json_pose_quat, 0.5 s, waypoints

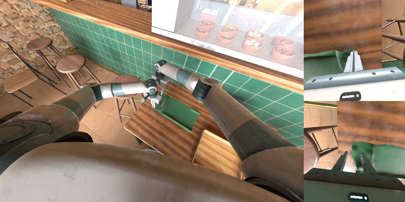R 665 80 836, -6 -2 -100, -38 -92 4, 53. L 535 92 798, 2 -9 -100, 38 92 -8, 3. Base. Camera 124 18 1543, 52 12 -85, 23 -97 0
{"right": {"position": [0.665, 0.080, 0.836], "rotation": [0.014, 0.980, -0.196, -0.030], "gripper": 0.053}, "left": {"position": [0.535, 0.092, 0.798], "rotation": [0.020, 0.193, 0.980, -0.042], "gripper": 0.003}, "base": [0.000, 0.000, 0.000]}

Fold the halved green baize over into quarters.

{"right": {"position": [0.664, 0.077, 0.799], "rotation": [0.020, 0.981, -0.192, -0.032]}, "left": {"position": [0.535, 0.091, 0.798], "rotation": [0.020, 0.193, 0.980, -0.041], "gripper": 0.005}, "base": [0.000, 0.000, -0.001]}
